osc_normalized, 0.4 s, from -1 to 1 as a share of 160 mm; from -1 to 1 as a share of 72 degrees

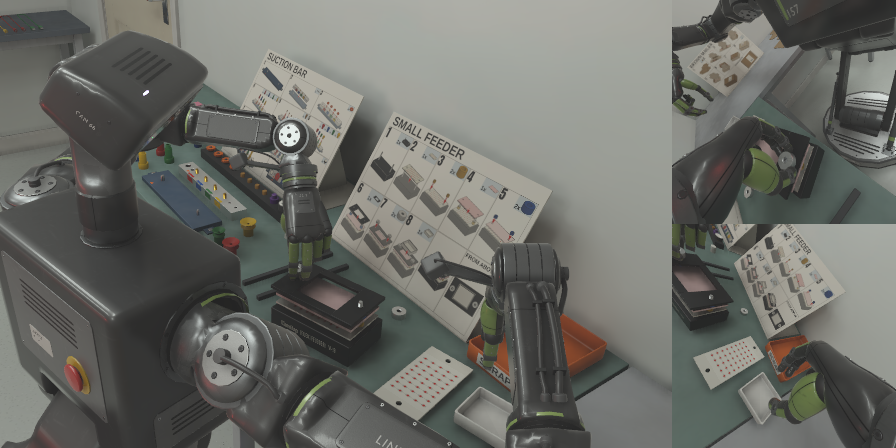R 382 -327 963, 1 1 -100, 90 43 1, 40, tips 15 19 124, 23 74 125, 6 74 125, -10 40 66, -21 40 59. L 384 53 910, 0 1 -100, 56 83 1, 20, tips 15 -30 123, 24 -64 125, 6 -66 125, -10 -40 64, -21 -40 58. Base. Camera -315 -624 1563, 66 56 -50, 67 -74 5

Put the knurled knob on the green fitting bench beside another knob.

[-0.002, 0.000, 0.001, 0.000, 0.000, 0.000, 0.16, 0.000, 0.000, 0.000, 0.000, 0.000, 0.000, 0.000, 0.000, 0.000, 0.000, 0.000, 0.000, 0.000, 0.000, 0.000, -0.007, -0.004, 0.009, -0.002, -0.007, 0.524, 0.91, 0.003, -0.040, -0.017, -0.006, 0.031, -0.009, 0.003, 0.030, -0.009, 0.001, 0.000, -0.023, -0.002, 0.002, -0.019, 0.000, 0.000, 0.000]
